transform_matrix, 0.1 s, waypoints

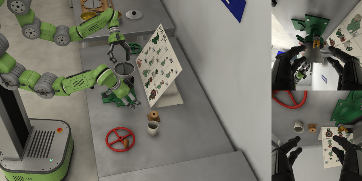R 701 -213 206, 48 31 -82, -39 91 12, 89, tips 19 -52 147, 18 53 147, -18 53 147, -18 -52 147. L 621 92 184, 29 -71 -64, 91 42 -5, 62, tips 18 40 147, 18 -39 147, -18 -39 147, -18 39 147. Base. Camera 761 -1245 1290, -3 70 -71, 100 5 1
right matrix: -0.786 -0.390 0.479 0.701 -0.261 0.912 0.315 -0.213 -0.560 0.122 -0.819 0.206; gripper: 0.089; thumb: 0.019 -0.052 0.147; index: 0.018 0.053 0.147; middle: -0.018 0.053 0.147; ring: -0.018 -0.052 0.147
left matrix: -0.306 0.908 0.287 0.621 0.569 0.415 -0.709 0.092 -0.763 -0.054 -0.644 0.184; gripper: 0.062; thumb: 0.018 0.040 0.147; index: 0.018 -0.039 0.147; middle: -0.018 -0.039 0.147; ring: -0.018 0.039 0.147
base: 0.000 0.000 0.000

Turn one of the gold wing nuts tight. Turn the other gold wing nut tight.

right matrix: -0.824 -0.411 0.391 0.690 -0.280 0.894 0.349 -0.175 -0.493 0.178 -0.852 0.189; thumb: 0.019 -0.053 0.147; ring: -0.018 -0.053 0.147
left matrix: -0.434 0.829 0.353 0.619 0.518 0.550 -0.655 0.098 -0.737 -0.101 -0.668 0.186; gripper: 0.089; thumb: 0.018 0.053 0.147; index: 0.018 -0.053 0.146; middle: -0.018 -0.053 0.147; ring: -0.018 0.053 0.147
